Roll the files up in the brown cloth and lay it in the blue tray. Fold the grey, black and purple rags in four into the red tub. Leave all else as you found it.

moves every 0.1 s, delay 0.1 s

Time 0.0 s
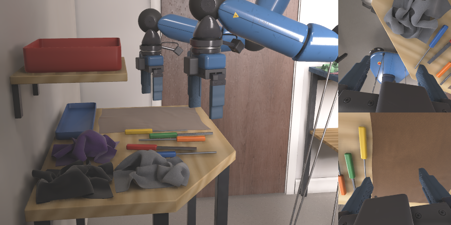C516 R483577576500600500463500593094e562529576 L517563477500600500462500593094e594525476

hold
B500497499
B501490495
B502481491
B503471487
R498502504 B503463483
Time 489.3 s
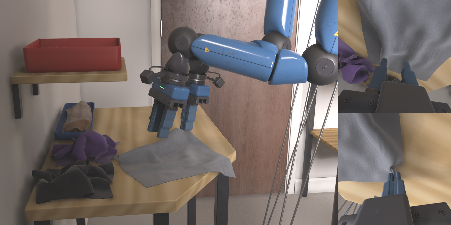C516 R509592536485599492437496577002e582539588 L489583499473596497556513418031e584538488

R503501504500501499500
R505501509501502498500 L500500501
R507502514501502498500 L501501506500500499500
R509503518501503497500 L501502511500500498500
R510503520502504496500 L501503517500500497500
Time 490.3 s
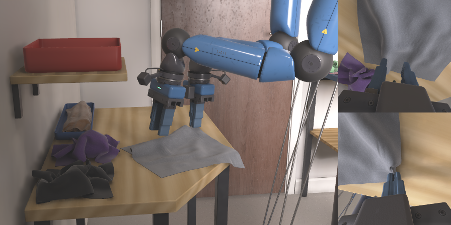C516 R517595552494600497445499583002e589539593 L489586513481598498556509417031e578536491

R509503519502504497500 L492504521500502495500
R509503518501504497500 L490504520501502495500
R508502515501503497500 L488504519501502495500
R506502510501502498500 L487503517501502496500
R503501505501501499500 L489503513500502497500
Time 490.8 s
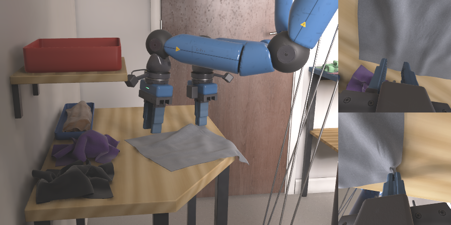C516 R521596561500600500450500587002e594539595 L484589524490600499553504416031e566532497

L492502509500501498500
L496500505
hold
hold
hold
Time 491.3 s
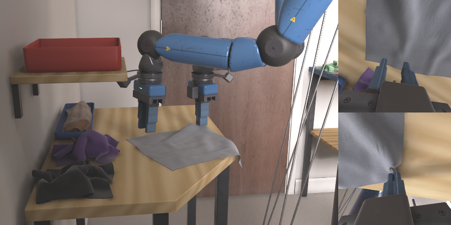C516 R522596562500600500451500587002e594539596 L481589527493600499552503415031e560529500

hold
hold
L496502504500501499500
L492504508500501498500
L487504513501501497500
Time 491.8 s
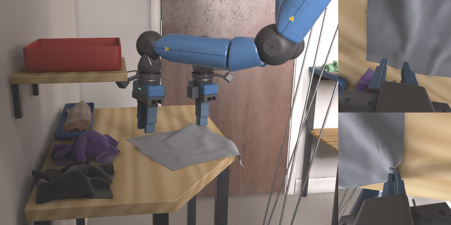C516 R522596562500600500451500587002e594539596 L480590529494600499552502414031e559528500

L484506516501501497500
L483508516500501497500
L485510515500500497500
L490510510
L496510504
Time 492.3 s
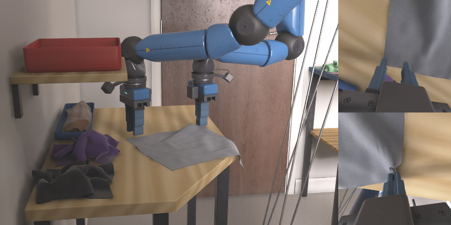C516 R522596562500600500451500587002e594539596 L472595537500600500551500414031e545517507

L500511500
L501511500
L501510500
L500506500500501500493
L499503501
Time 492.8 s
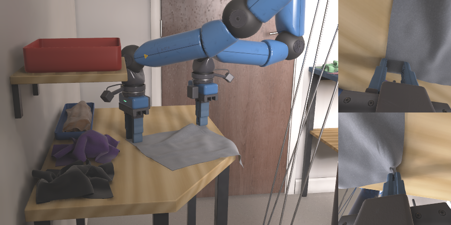C516 R522596562500600500451500587002e594539596 L471600537499600500551500414031e541513509

L499503501500500499493
L499503501
L500503501500500500493
L500503502
L500503502500500500493
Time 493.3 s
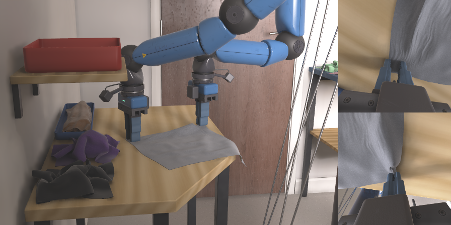C516 R522596562500600500451500587002e594539596 L471600538500600500551500414018e539511510

hold
L501503500500500500496
L501503500
L501503500500500499497
hold
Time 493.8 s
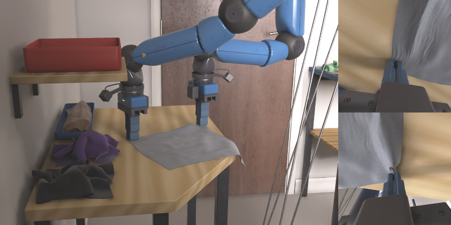C516 R522596562500600500451500587002e594539596 L470600539499600500551500414000e539510510

L502503499
hold
hold
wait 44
L502499499500500500512
L502495498500500500530
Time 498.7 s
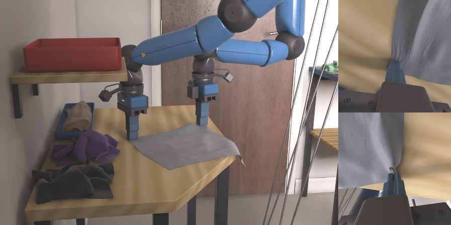C516 R522596562500600500451500587002e594539596 L470600539500600500551500414000e538510511

L502494497
L503495496
L503496496
L501497498
L501502499
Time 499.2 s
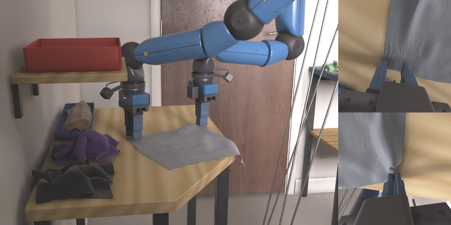C516 R522596562500600500451500587002e594539596 L471598537500600500551500414030e542514508

L501507500
L500508500
L500507500500500500493
L500503501
L499503502500500500493
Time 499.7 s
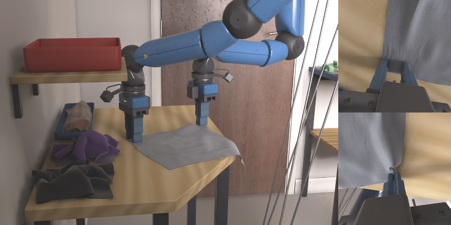C516 R522596562500600500451500587002e594539596 L472600537500600500551500414030e541513509

L498503503
L499503503500500499493
L499503503
L500503502500500500493
L500503501
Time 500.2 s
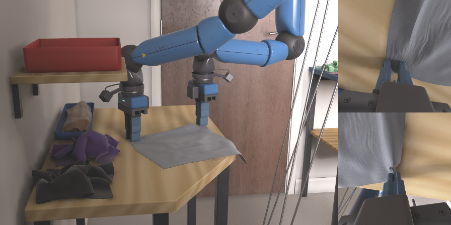C516 R522596562500600500451500587002e594539596 L471600538500600500551500414017e538510510

L501503500500500500496
hold
L502503500500500500497
hold
hold
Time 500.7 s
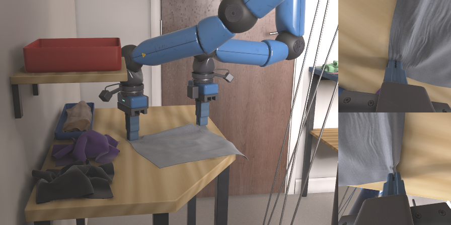C516 R522596562500600500451500587002e594539596 L470600539499600500551500414002e539510510

hold
hold
R500500501500502500500 L501501502501502500500
R500500503501504501500 L500499505502504500500
R500499504503505501500 L498496508503506501500
R501499504504506501500 L498492510503508502500
